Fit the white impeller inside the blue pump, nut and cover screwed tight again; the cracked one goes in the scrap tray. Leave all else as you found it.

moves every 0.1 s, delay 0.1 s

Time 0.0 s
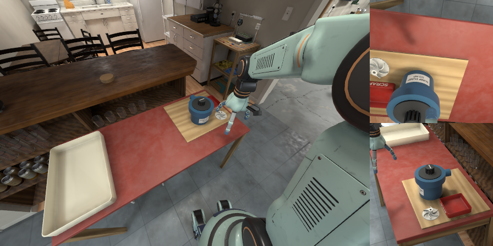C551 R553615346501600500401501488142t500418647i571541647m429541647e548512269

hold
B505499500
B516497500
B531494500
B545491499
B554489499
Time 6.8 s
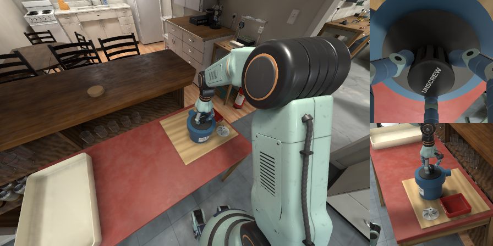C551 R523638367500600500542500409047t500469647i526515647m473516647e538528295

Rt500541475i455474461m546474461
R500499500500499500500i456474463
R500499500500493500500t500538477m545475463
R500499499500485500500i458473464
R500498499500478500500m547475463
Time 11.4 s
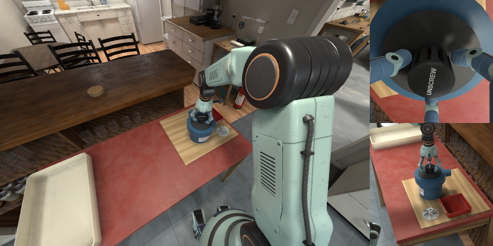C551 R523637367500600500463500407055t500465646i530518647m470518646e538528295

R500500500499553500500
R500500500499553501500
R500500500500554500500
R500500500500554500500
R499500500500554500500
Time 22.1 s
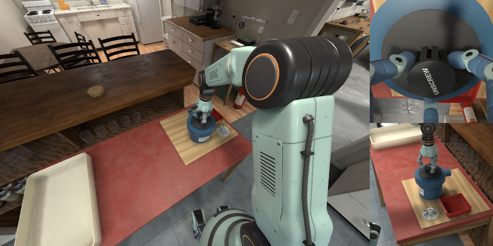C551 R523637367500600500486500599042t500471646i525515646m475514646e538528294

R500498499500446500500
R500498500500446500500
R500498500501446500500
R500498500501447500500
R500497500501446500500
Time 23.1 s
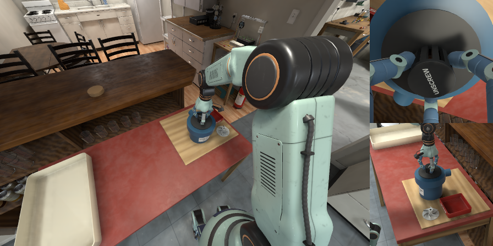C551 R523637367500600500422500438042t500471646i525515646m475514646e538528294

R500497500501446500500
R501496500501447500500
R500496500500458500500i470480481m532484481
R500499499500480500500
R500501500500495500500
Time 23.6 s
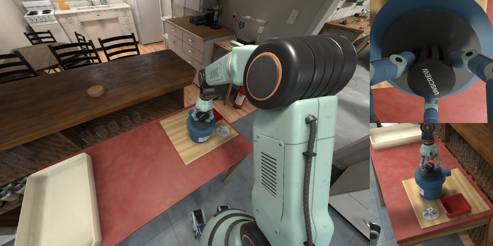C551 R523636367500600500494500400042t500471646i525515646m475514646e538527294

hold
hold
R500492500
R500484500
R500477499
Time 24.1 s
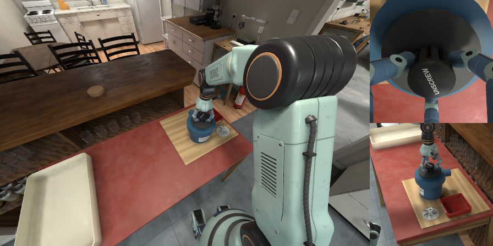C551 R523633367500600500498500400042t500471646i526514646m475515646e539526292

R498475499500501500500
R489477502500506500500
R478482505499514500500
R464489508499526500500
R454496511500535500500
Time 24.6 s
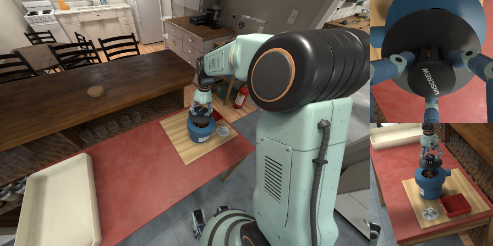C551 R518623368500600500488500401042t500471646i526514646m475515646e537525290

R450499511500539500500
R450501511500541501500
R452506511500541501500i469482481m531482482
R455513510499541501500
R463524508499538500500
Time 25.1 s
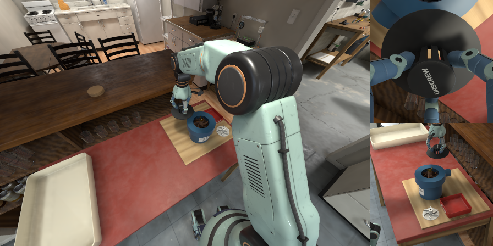C551 R493623374500600500426500433042t500471646i525514646m475514646e526533298

R471534507500534500500
R481543505501523501500
R489548502501512501500
R495552501500505500500
R498552501
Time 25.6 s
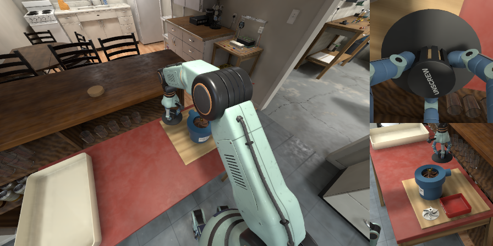C551 R479645377500600500402500478042t500471646i525515646m475514646e516549307

R500550501
R501547500
R501538499
R500529499
R500519500
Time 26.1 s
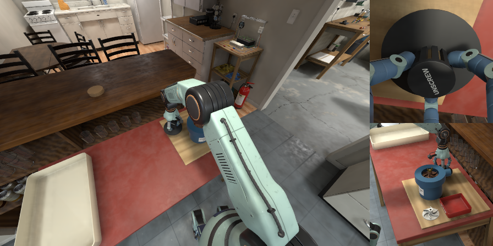C551 R478668377500600500402500478042t500471646i525515646m475514646e513559312

R500513500
R500506500
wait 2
Rt500513496i483490493m517491493
Rt500499500i499500500m501500500
Rt500498500i502501500m498501500
Rt500496500i503502500m497502500
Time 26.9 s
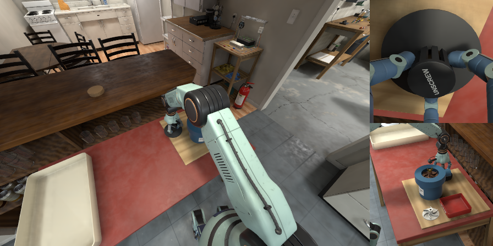C551 R478674377500600500402500478045t500470646i526515646m474515646e512562314

Rt500495500i505503500m495503500
Rt500494500i505503500m495503500
R500500500t500497500i503502500
Rm499501500
R500496500
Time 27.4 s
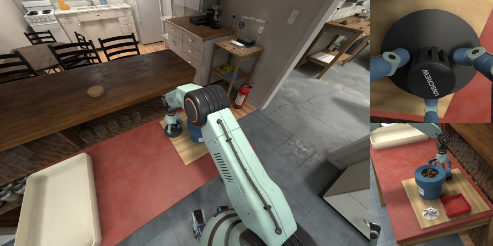C551 R478674377500600500402500478058t500463646i532519646m468518646e512562314

R500488500
R500477500
R500468500
R500459500
R500453499
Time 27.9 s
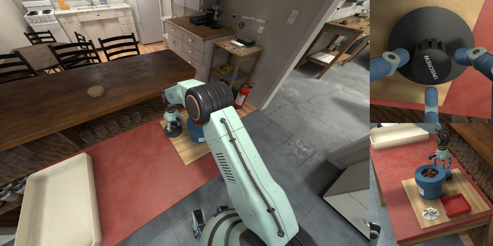C551 R478665377500600500402500478058t500463646i532519646m468518646e514557312

R503449499500503500500
R507449498500508500500
R515453497499515500500
R525459495499522500500
R535469493500526500500
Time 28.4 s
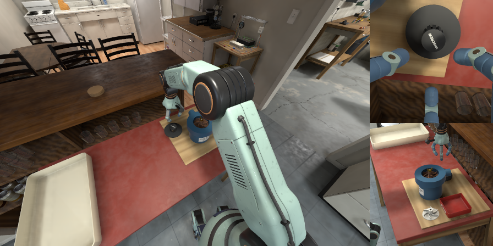C551 R483637376500600500400500495058t500463646i532519646m468518646e521540303

R544482490500527500500
R549493489499527500500
R550498489499527500500
R549500489499527499500
R547500490499527499500
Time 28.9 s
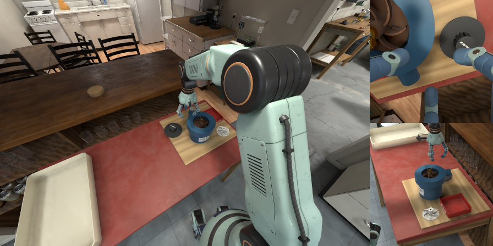C551 R505630371499600501408499539058t500463646i532519646m468518646e531530296

R538500492500522500500
R528500494500516500500
R516500496499509499500
R506500499
R501500500
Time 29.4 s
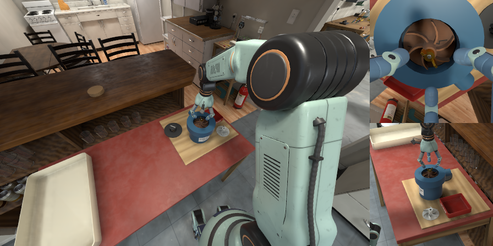C551 R523630367500600500428500569058t500463646i532519646m468518646e539526292

R500500500500500500500
hold
R500501500500504500500
R500502500500511500500
R500504500500522500500
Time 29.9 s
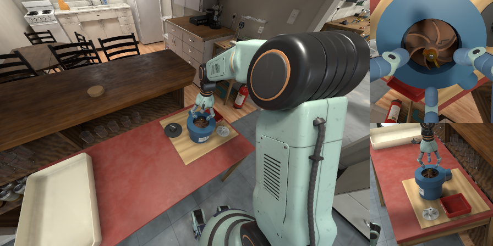C551 R523630367500600500431500573058t500463646i532519646m468518646e539526292

R500504500500535500500
R500504500500543500500
R500504500500546500500
R500504500500546500500
R500504500499547500500
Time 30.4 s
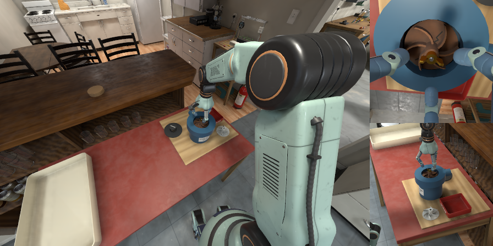C551 R523632367500600500503500600058t500463646i532519646m468518646e539526293

R500504500499548500500
R500504500500548500500
R500504500500545500500
R500504500500541500500
R500504500500532500500
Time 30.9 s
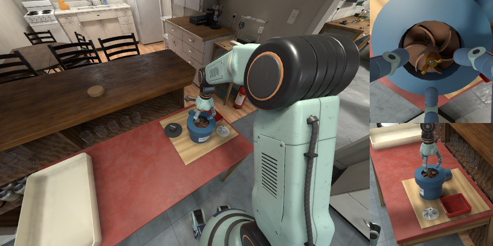C551 R523635367500600500577500564058t500463646i532519646m468518646e538527294

R500504500500520500500
R500506500500509500500
R500509500500503500500
R500509500
hold
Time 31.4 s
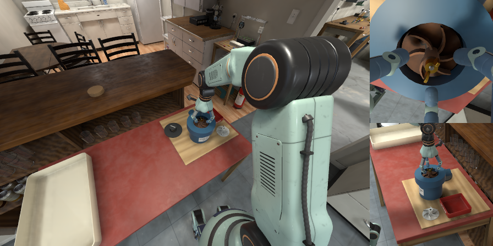C551 R523638367500600500588500548058t500463646i532519646m468518646e538528295

hold
hold
Rt500510500i490494500m510494500
hold
Rt500511501i490494500m510494500
Rt500510501i490494500m510494500
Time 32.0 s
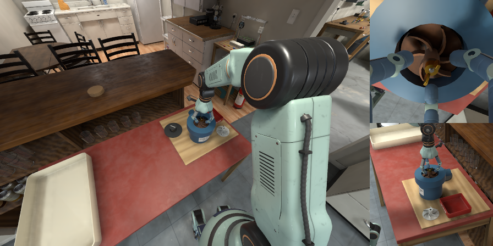C551 R523639367500600500588500548043t500471646i525515647m475515647e538528295

Rt500511500i490494500m510494500
Rt500512500i490494500m510494500
Rt500503499i497498499m503498499
Rt500505497i493495496m507496496
Rt500509494i488492492m512493492
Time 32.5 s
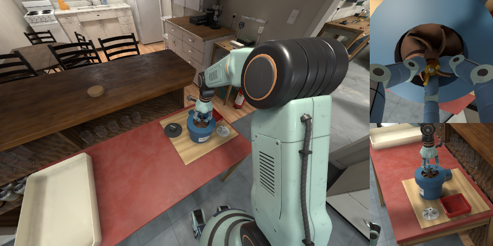C551 R523639367500600500588500548016t500484647i513508647m486508647e538528295

Rt500512494i486491491m514491491
Rm511492493
Ri488492493m510492494
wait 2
R500499500500494500500
R500499500500484500500
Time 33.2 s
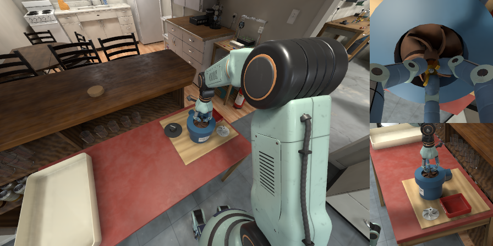C551 R523639367500600500586500551011t500486645i511508645m489507645e538528295

R499499500500473500500
R499499500500465500500i489490492
R500499500501458500500t500506497i495491496m506496497
R500499500501452500500t500508497i493490495m508495496
R500499500500448500500t500509496i492489494m509495495
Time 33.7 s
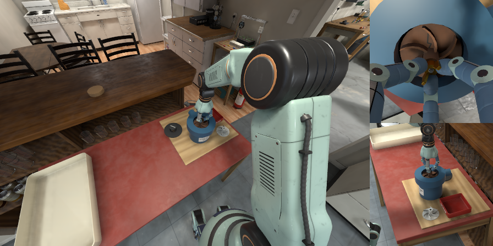C551 R523639367500600500543499590011t500486645i511508645m489506645e538528295

R499499499500446500500t500511495i489489493m511494494
R500500499500458500500i489489492
R500500499500479500500m510493494
Ri490488492
hold
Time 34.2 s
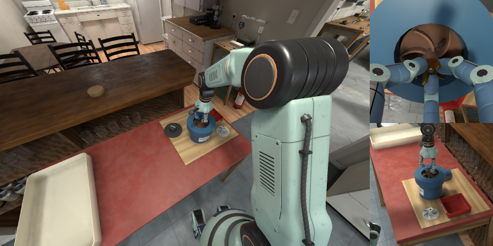C551 R523639367500600500476500597011t500486645i511508645m489506645e538528295

hold
Rt500505497i495494496m505497497
Rt500501500i499500500m501500500
Rt500498500i502501500m498501500
Rt500496500i504502500m496502500
Rt500489500i510504500m490505500
Rt500486501i515506501m485508501
Ri514506501m489506501
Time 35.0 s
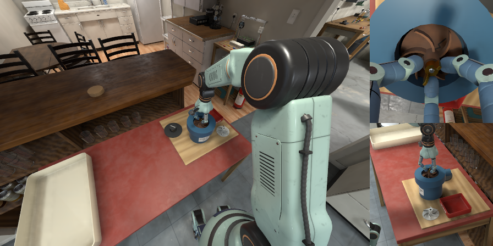C551 R523639367500600500476500597026t500478646i517512646m483510645e538528295

Ri507503501
Ri501500500
hold
R502498506
R507495516500501500500
R508495521500503500500
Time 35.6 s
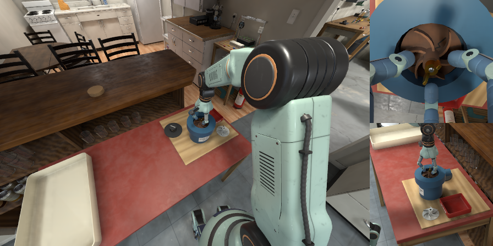C551 R524638368500600500476500597044t500470647i526515646m474515646e538529296

R505498520500503500500
R499500517500502500500
R493500515500502500500
R488500510500503500500
R484500504501503500500t500502499
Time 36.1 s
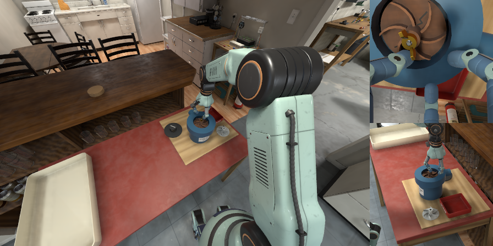C551 R525637377500600500481501598045t500469647i526515646m474515646e538534302

R484500497501502500500
R487500490500502500500t500502499
R492500486500503500500t500501500
R499500484500503500500t500499501
R506500484500503500500
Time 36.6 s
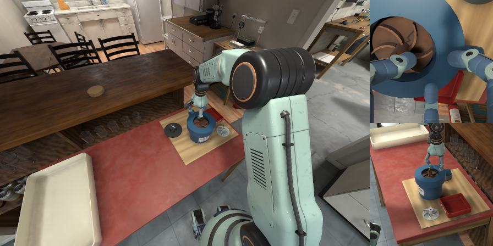C551 R518637374500600500486500599042t500473645i526515646m474515646e536532299

R512500487500503500500t500497501
R516499494t500497501
R517500500499502500500
R515500507500503500500t500498501
R512500513500503500500
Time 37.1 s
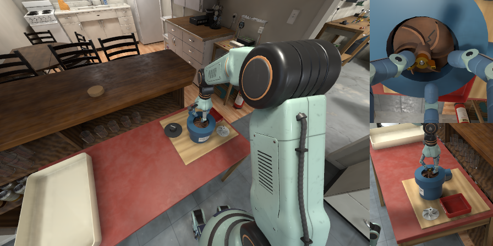C551 R525637371500600500491500600045t500469647i526515646m474515646e539530297

R505500516500502500500
R498500517500502500500t500501499
R492500514500502500500t500502499
R487500509500503500500t500503499
R484500503t500503499
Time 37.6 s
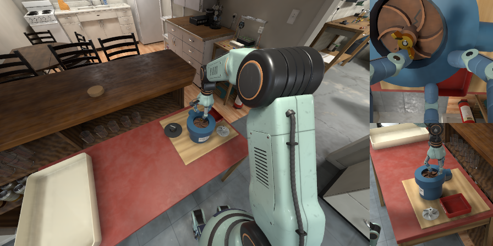C551 R525637378500600500495500600046t500468647i526515646m474515646e538534301

R484500496500502500500t500503499
R488500489500503500500
R493500484500503500500
R500500484500503500500
R507500485500503500500t500498501
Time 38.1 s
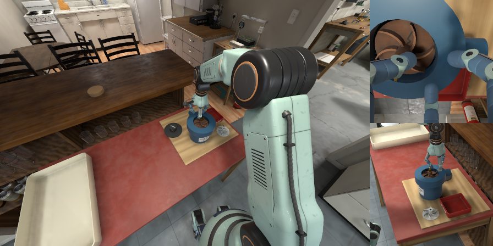C551 R519637375500600500500500600043t500473646i526515646m474515646e536533300

R513500489
R517500495500502500500t500497501
R517500501500503500500
R515499508500503500500
R510500513500502500500
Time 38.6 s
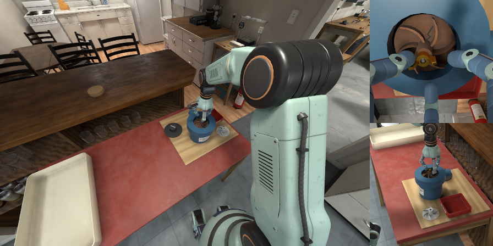C551 R526637371500600500505500600045t500469647i526515646m474515646e539530297

R504500517500502500500
R497500516500502500500
R491500513500503500500
R487500508500503500500t500503499
R484500502500502500500
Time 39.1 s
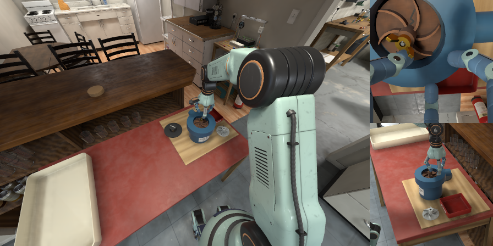C551 R526637378500600500509500600046t500468647i526515646m474515646e539534301

R484500495500502500500
R488501488500503500500
R495500484500503500500
R501500483500503500500
R508500485t500498501
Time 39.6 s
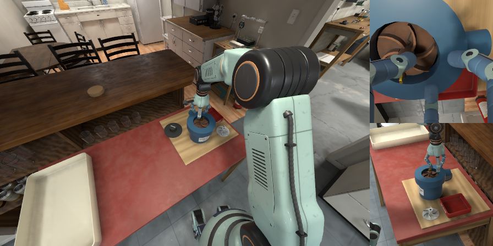C551 R520637375500600500514500599043t500472646i526515646m474515646e536533300

R514500489500502500500
R517499496500503500500t500498501
R517499503500503500500t500498501
R514500509500502500500
R509500514500502500500
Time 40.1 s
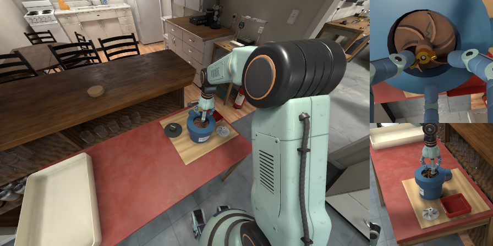C551 R527636371500600500519500598045t500469647i526515646m474515646e539529297

R503500516500503500500
R496501516500503500500t500502499
R490500513500502500500t500503499
R485500507500502500500
R484500500500503500500
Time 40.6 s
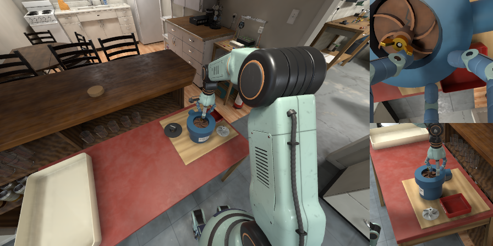C551 R526636378500600499523500597045t500469647i526515646m474515646e538534302

R485500493501503500500
R489500487501503500500
R496500484500502500500
R503500484500502500500t500498500
R509500486500503500500
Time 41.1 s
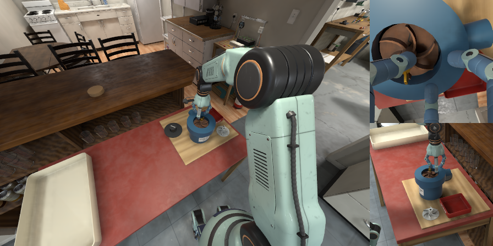C551 R521636374500600500528500596043t500472646i526515646m474515646e537532299

R509500487t500498500
R504502487t500498500
R499502490499513500500
R498502496499535500500t500500501
R499501500499550500500t500501500
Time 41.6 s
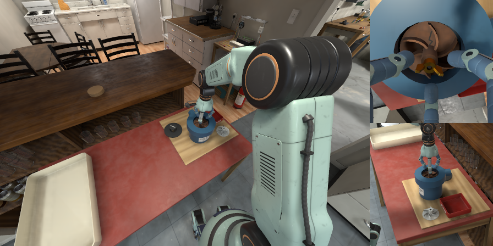C551 R523637367500600500544500590045t500469646i526515646m474515646e538528295

R500501500500554500500
R500501500500553500500
R500501500500551500500
R500501500500538500500
R500500500500518500500
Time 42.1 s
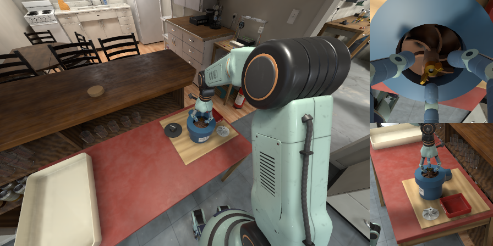C551 R523638367500600500597500524044t500470646i526515646m474515646e538528295

R500500500
R500500500500500500500
hold
Rt500512500i490494500m509495500
R501500500
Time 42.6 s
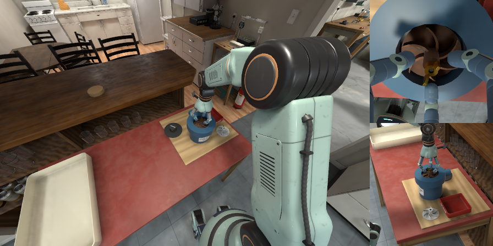C551 R523638367500600500600500508044t500470646i526515646m474515646e538528295

Rt500512500i490494500m510494500
R501500500t500505500i491495500m510494500
Rt500505500i495497500m504498500
Rt500505500i499500500m504498500
Rt500502499i497498498m502499499
